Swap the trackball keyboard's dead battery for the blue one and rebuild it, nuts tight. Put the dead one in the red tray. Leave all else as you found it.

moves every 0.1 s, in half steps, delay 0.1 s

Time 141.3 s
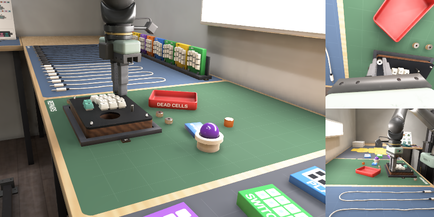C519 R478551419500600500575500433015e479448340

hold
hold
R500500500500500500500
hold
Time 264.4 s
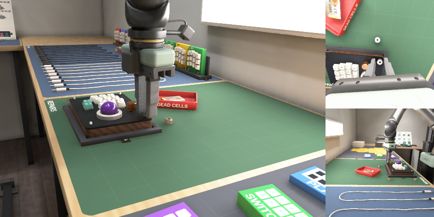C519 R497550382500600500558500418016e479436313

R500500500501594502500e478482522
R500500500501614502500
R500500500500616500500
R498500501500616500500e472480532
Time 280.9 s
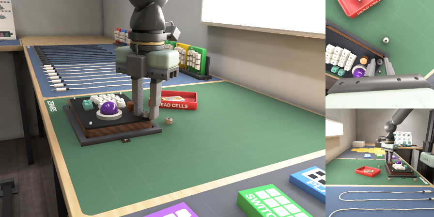C519 R497551382500600500588500452025e439427357

R500484500500452500500
R501472502500412500500
R507476505500398500500
R512486509500400500500
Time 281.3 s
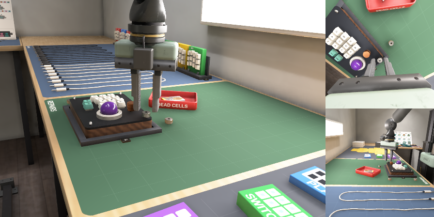C519 R497547383500600500600500506025e441424352

R516494512500402500500
R518496515500402500500e532502480
R518500515500402500500
R519500514500404500500
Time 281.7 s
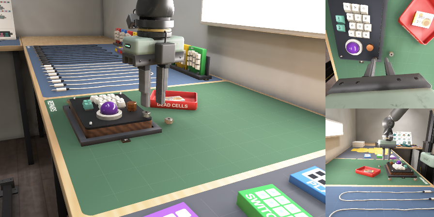C519 R501546386500600500568500573025e447425347

R518500515500404500500
R519500514500402500500
R517502514500402500500
R518506515500404500500
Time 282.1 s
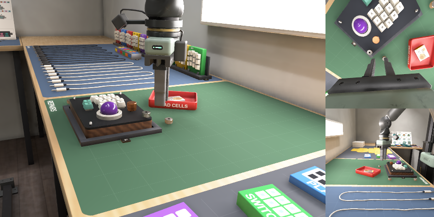C519 R505546389500600500499500600025e454427345

R517510514500404500500e539516483
R515514510500402500500
R510518506500402500500
R505518504500410500500
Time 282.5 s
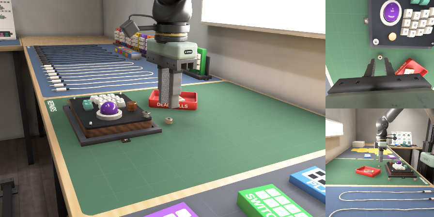C519 R508549392500600500431500572025e462430341

R502512503500444500500
hold
hold
hold
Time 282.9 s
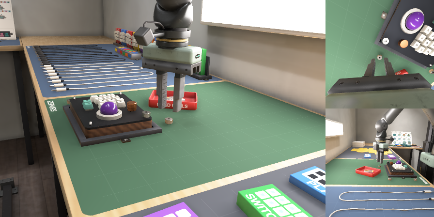C519 R508550392500600500415500553025e464431340

R499518498500466500500
R499534498500430500500
R502532499500420500500
R500520500500420500500e530518481
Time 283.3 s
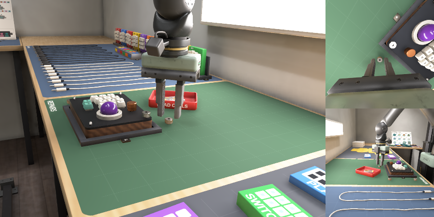C519 R508556392500600500401500514025e469435339

R500512500500418500500e529516477
R500508500500424500500e523512480
R498504501500454500500e512506489
hold
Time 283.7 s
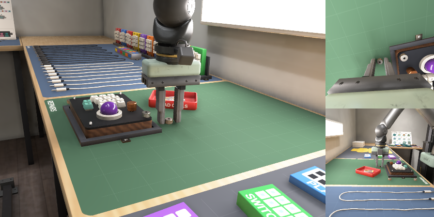C519 R508558392500600500407500463025e474437335

hold
hold
R500500500500500500475
hold
hold
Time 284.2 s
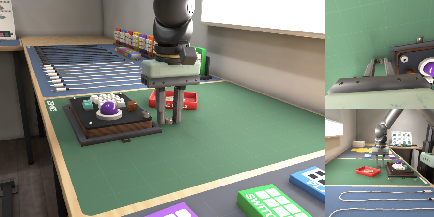C519 R508558392500600500407500462016e474437335

hold
R500492500500484500500
R500480500500456500500
R502464499500436500500
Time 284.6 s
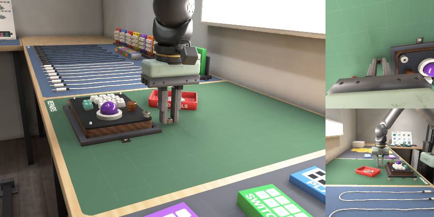C519 R508556392500600500412500453015e474437333

R502448499499432498500
R493442495500432500500
R478446489500430500500e492476456
R460462477500430500500
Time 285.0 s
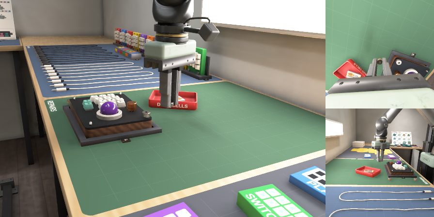C519 R507545391500600500448500415015e472432325

R435482461498432501500
R418494452500432500500
R411500447500430500500
R410502445498430501500
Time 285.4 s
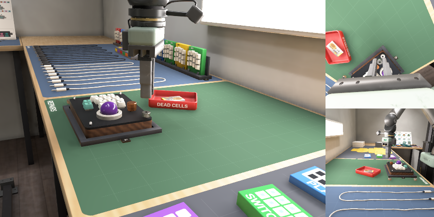C519 R492541382501600500499500400015e465424316

R411500447498430501500e465472458
R425502455498432501500
R448508469499432503500
R473508485501448502500
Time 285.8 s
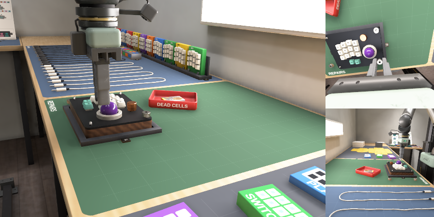C519 R474542371501600500551499414015e460419308

R490504494500476500500
hold
hold
hold
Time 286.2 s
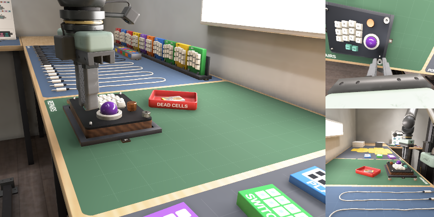C519 R472543370500600500565500424015e460420307

R500514500
R501526502
R501526502
R500520500
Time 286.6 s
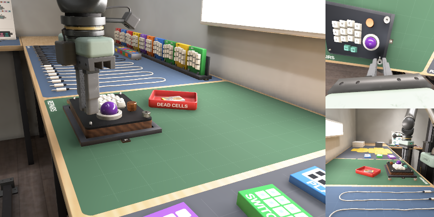C519 R472546370500600500565500424015e463422310

R500514500
R500510500
R500508500
R500506500
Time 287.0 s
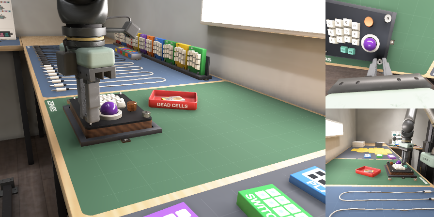C519 R472549370500600500565500424015e464423311

R500504500
hold
hold
R500502500501548502500
R500504500501598502500
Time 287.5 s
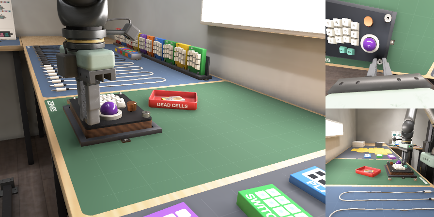C519 R472550370500600500561500420015e463422312

R500504500500616500500
R500504500500618500500e469486531
R500504500500618500500
R500504500500618500500
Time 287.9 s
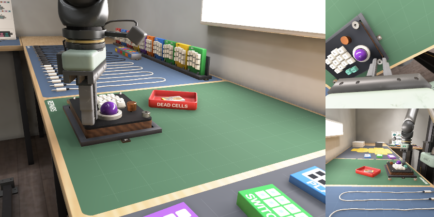C519 R472550370500600500478500402015e455418319

R500504500500618500500
R500504500500618500500
R500504500500618500500e479494523
R500504500500618500500
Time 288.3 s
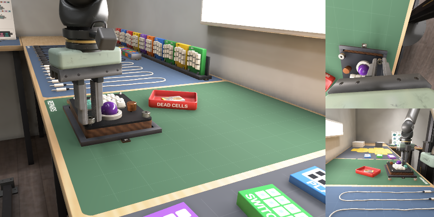C519 R472550370500600500410500457015e449416324

R500504500500618500500
R500504500500618500500
R500504500500618500500
R500504500500616500500
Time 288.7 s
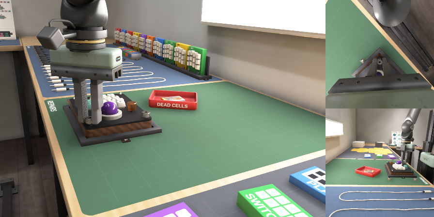C519 R472550370500600500410500544015e444415330

R499504498500616500500
R499504498500618500500e483500519
R499504498500618500500
R499504498500618500500
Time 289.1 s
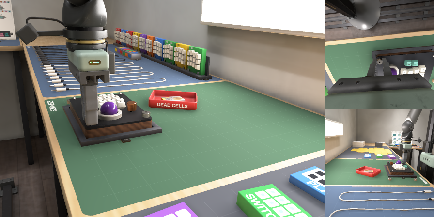C519 R472550370500600500478500598015e439415334

R499504498500618500500
R499504498500618500500
R499504498500618500500e482502521
R499504498500618500500
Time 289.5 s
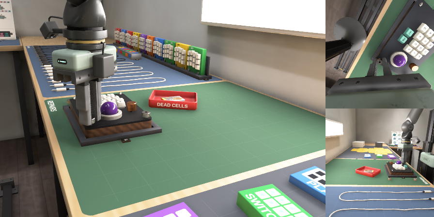C519 R472550370500600500563500578015e434415338

R499504498500618500500
R499504498500618500500
R499504498500618500500e480506522
R499504498498610501500
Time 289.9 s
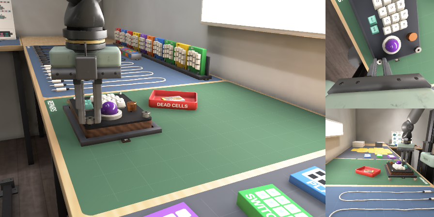C519 R472550370500600501600500499015e429416343

R499504498498568501500
R499504498500524500500
hold
hold
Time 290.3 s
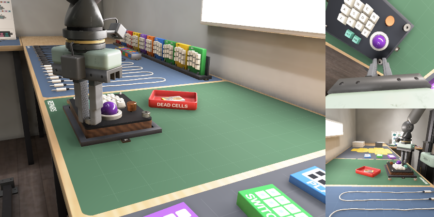C519 R472550370500600501591500459015e427416345

R499502498498450501510
R499502498498400501509
R500500500500384500500
R500500500502384499500e526494472
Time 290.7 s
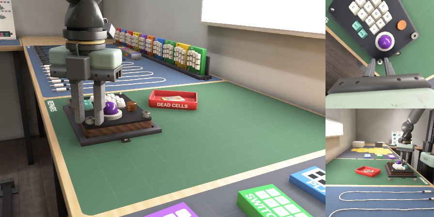C519 R472550370500600500600500507024e430416342

R500500500500384500500
R501498502500384500500
R499500503500384500500
R500500500500384500500
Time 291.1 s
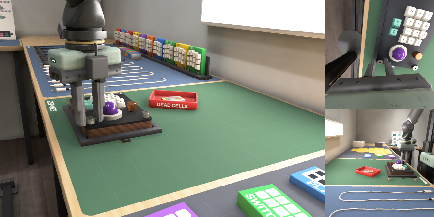C519 R472550370500600500557500582024e435415337

R500500500500384500500
R500500500500384500500e528500475
R500500500498384501500
R502500499498386501500
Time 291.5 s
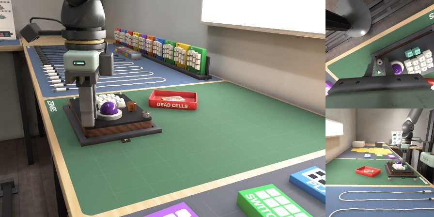C519 R472550370500600500471500596024e441415332

R500500500500384500500
R500500500500384500500
R500500500500384500500
R500500500500384500500
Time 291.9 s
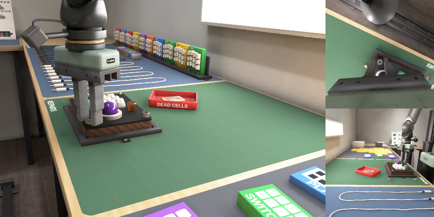C519 R472550370500600500407500536024e445415328

R500500500500386500500e528506475
R500500500500384500500
R500500500500384500500
R500500500500384500500
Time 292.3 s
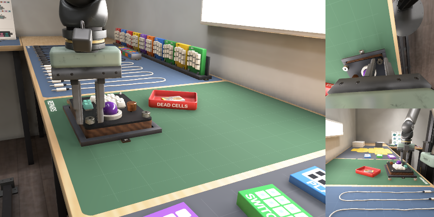C519 R472550370500600500414500450024e451416323

R500502500500386500500
R500502500500386500500e533514473
R500500500499384498500
R500500500500384500500
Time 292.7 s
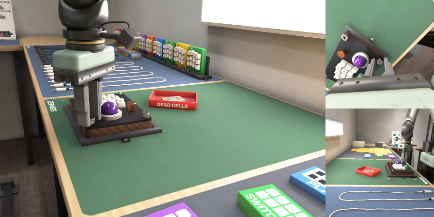C519 R472550370500600500485500401024e458419317

R500500500500384500500e539520467
R503500501500394500500
R500500500500436500500
R498500501500478500500
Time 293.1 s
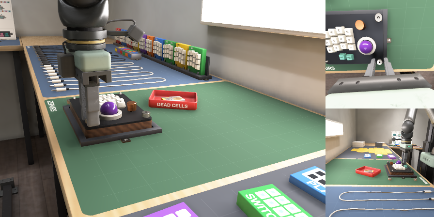C519 R472550370500600500562500421024e464423311

hold
hold
R500500500500550500476
R500500500500600500500
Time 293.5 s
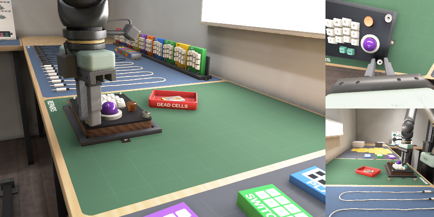C519 R472550370500600500561500421024e463422313

R500500500500616500500
R500500500500616500500
R500500500500616500500e471488525
R500500500500616500500
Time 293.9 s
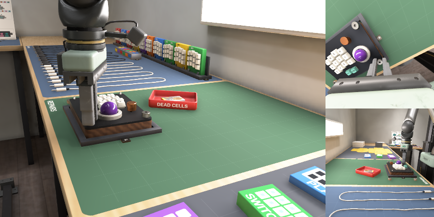C519 R472550370500600500477500403015e455418319

R500500500500616500500
R500500500500616500500
R500500500500616500500
R500500500500616500500
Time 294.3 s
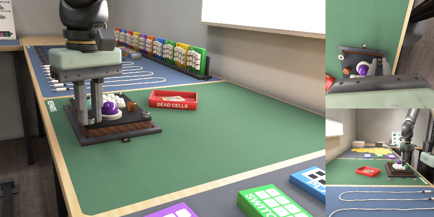C519 R472550370500600500409500458015e449416325

R500500500500616500500
R500500500500616500500e480496518
R500500500500616500500
R500500500500616500500
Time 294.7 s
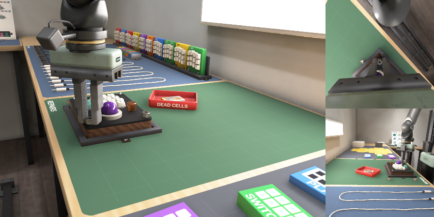C519 R472550370500600500410500545015e444415330

R500500500500616500500
R500500500500614500500
R500500500500614500500
R500500500500616500500e481500515
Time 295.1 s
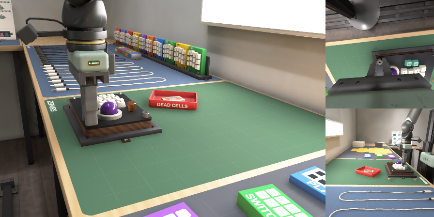C519 R472550370500600500479500598015e439415335

R499500498499616498500
R499500498500616500500
R499502498500616500500
R499502498500616500500
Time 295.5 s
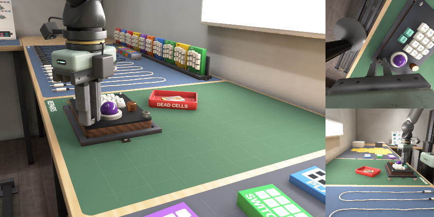C519 R472550370500600500563500577015e434415339

R499502498500616500500e481502520
R499502498500616500500
R499502498500616500500
R499502498498608501500
